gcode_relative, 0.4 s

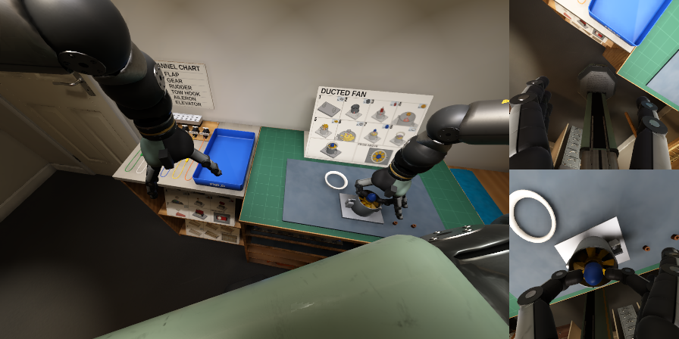R 290 -479 938, 0 0 -100, -72 -69 0, 28, tips 0 -24 129, 23 97 134, 0 22 131, -23 89 140. L 405 67 1121, 0 0 -100, 0 -100 0, 126, tips 0 76 145, 23 -74 147, 0 -74 147, -23 -74 147. Base. Camera 125 -23 1469, 59 -17 -79, -28 -96 0

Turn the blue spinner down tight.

T1 G91 G1 X1.1 Y-0.2 Z-0.8 A-0.4 B0.0 C43.3 S17.4
T1 M100 (thumb) 0.0 6.7 0.0
T1 M100 (index) 0.0 3.2 -3.1
T1 M100 (middle) 0.0 -7.8 0.1
T1 M100 (ring) 0.0 3.6 -3.5
